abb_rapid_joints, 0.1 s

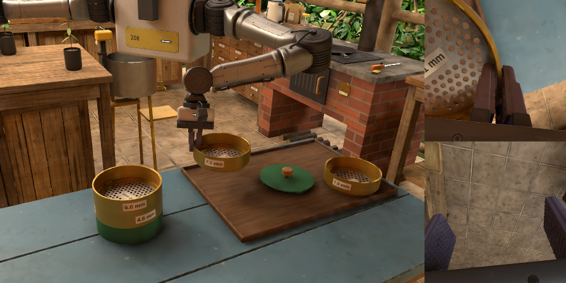R joints 82 60 -72 101 88 -101 -122, 519 -363 261, 2 1 -100, -32 -95 -2, 94. L joints 79 67 -96 124 -120 76 83, 449 328 115, 27 10 -96, 34 -94 0, 6. Torso joints 380. Base. Camera 1329 708 589, -84 -32 -43, -37 93 4
T_ROB_R: MoveAbsJ [81.9,60.2,-71.5,100.8,87.8,-100.7,-121.5], vmax, fine, tool0;
T_ROB_R: g_MoveTo 94.0;
T_ROB_L: MoveAbsJ [78.8,66.9,-96.1,124.1,-119.9,76.1,82.5], vmax, fine, tool0;
T_ROB_L: g_MoveTo 6.1;
Set_torso [379.6];
Set_base [0.0,0.0,0.0];

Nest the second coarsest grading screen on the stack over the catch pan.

T_ROB_R: MoveAbsJ [82.0,60.2,-71.5,100.8,87.9,-100.8,-121.5], vmax, fine, tool0;
T_ROB_L: MoveAbsJ [83.4,63.6,-95.8,116.0,-114.5,75.5,73.0], vmax, fine, tool0;
T_ROB_L: g_MoveTo 0.4;
Set_torso [378.6];
Set_base [-0.2,0.0,0.0];
